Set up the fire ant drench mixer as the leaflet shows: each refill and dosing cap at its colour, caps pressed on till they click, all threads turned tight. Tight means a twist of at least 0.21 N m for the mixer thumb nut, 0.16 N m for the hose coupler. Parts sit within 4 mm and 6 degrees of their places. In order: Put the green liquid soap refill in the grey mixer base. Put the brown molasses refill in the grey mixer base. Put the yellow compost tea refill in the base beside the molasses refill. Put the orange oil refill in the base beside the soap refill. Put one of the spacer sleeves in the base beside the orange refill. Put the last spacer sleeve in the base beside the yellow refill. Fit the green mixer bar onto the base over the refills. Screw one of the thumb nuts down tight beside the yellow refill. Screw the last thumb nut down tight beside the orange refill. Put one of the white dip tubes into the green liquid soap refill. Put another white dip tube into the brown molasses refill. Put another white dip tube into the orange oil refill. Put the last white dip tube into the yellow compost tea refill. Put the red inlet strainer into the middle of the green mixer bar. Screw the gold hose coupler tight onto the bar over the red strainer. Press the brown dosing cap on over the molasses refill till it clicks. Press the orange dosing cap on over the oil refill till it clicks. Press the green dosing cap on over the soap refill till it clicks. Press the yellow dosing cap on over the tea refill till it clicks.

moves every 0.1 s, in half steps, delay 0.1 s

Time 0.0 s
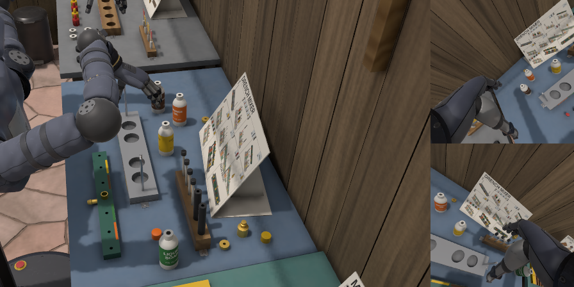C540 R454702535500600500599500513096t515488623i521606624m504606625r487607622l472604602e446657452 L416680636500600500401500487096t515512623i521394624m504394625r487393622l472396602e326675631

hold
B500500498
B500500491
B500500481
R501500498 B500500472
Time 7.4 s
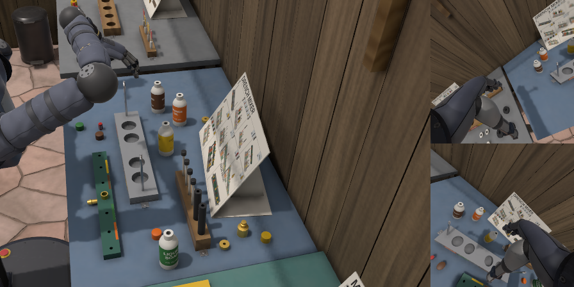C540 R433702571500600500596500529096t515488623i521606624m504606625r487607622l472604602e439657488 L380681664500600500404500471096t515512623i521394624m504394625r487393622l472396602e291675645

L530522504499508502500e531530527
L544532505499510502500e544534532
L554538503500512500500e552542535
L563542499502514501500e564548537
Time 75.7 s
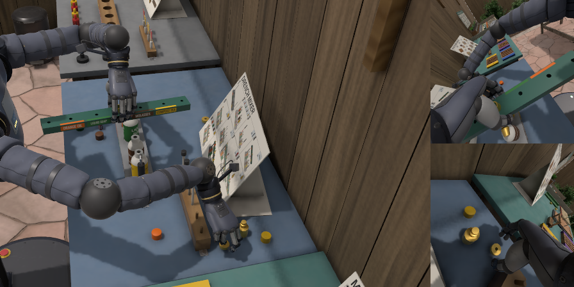C540 R521773469500600500561500421053t515513625i524581626m506581625r490540566l479539559e445704440 L436715535484598493462500592042t516485625i520428626m503428625r488428621l473428609e404699625

L512486551500576500500
L512490551500576500500
L510494550502576501500e520474465
Re498498499 L510500550503578499500e514446476
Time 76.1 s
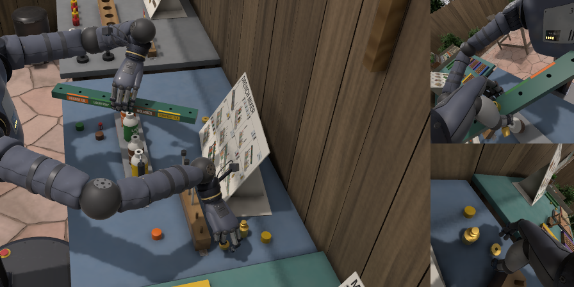C540 R522773469500600500561500421053t515513625i524581626m506581625r490540566l479539559e445704440 L439711548483598503526501596042t516485625i520428626m503428625r488428621l473428609e407701619

L510504550501576498500e510432478
L510510550503572499500t500467491m501510497r500502500e505436480
L510514547503568499500e500432479
L509522544501564498500e495420481
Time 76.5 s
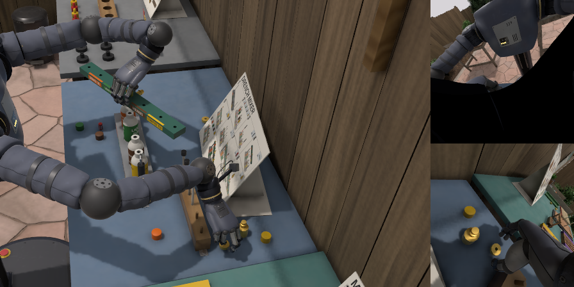C540 R522773469500600500561500421053t515513625i524581626m506581625r490540566l479539559e445704440 L442713559488599512574501567042t516485625i520428626m504428625r488428621l473428609e410688614

L507530543501562498500e492418477
L505536535500550500500e496446479
L505544524500534500500e501484487
L504540514500520500500
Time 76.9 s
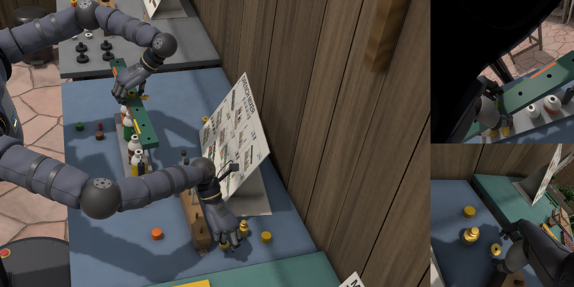C540 R521773469500600500561500421053t515513625i524581626m506581625r490540566l479539559e445704440 L443721568494599516595501532042t515485624i520428626m504428625r488428622l473428609e409673610

L501530505
L499518502
L498508499
L498502499
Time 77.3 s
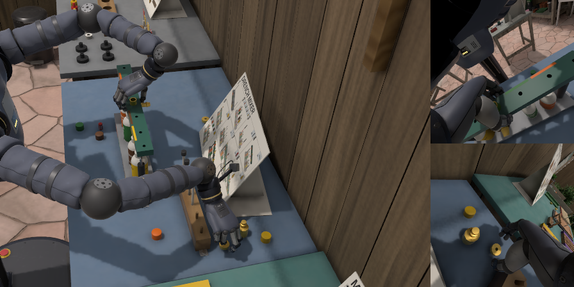C540 R522773469500600500561500421053t515513625i524581626m506581625r490540566l479539559e445704440 L444728569495598517597501526042t515485624i520428626m504428625r488428622l473428609e409676610

hold
hold
L494504499495502497500
L490510497490502497500
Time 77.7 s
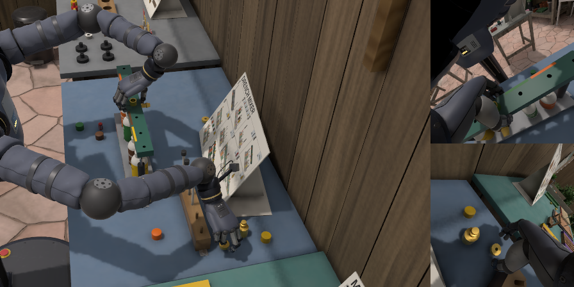C540 R522773469500600500561500421053t515513625i524581626m506581625r490540566l479539559e445704440 L444728569495599516597500526042t515485624i520428626m504428625r488428622l473428609e410676610

L492510498492502498500
L494508499494502499500
hold
hold
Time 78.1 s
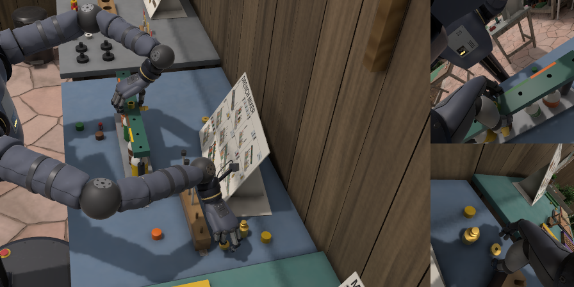C540 R522773469500600500561500421053t515513625i524581626m506581625r490540566l479539559e444704440 L442731568497599511597500524042t515485624i520428626m504428625r488428622l473428609e409678613

L500498500498500499500
hold
L497498501
L497498501
